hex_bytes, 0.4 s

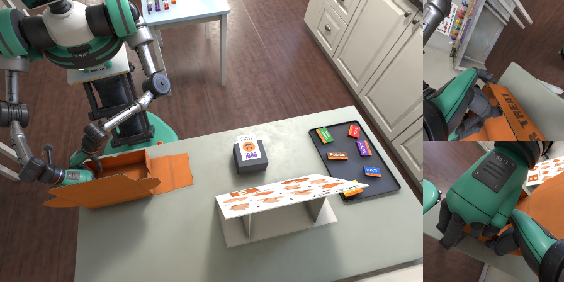R -510 881 335, -9 99 -6, 97 10 21, 7, tips 16 26 124, 25 48 125, 8 49 123, -10 43 56, -22 42 51. L -526 878 402, 3 95 -30, 100 -2 3, 60, tips 15 -9 124, 24 -84 125, 6 -84 125, -10 -41 64, -21 -39 60. Base. Camera 927, -3 86 52, 100 4 0

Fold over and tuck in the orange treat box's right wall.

802804801800800800FFF7DE70587C8278738338068768438008008007F98087EF8008008008008008005F780080080080080080080080080080080B814800800800800800800
